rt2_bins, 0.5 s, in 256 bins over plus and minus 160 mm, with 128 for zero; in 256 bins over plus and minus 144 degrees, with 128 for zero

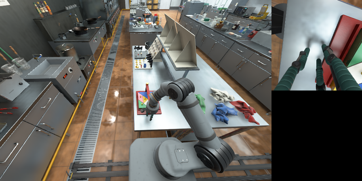R 393 21 842, -1 -1 -100, 50 87 -1, 44. Base. Camera 18 166 1636, 66 -2 -75, -3 -100 0

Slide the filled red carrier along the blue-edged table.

0 134 128 127 128 128 128 168 128 128 128
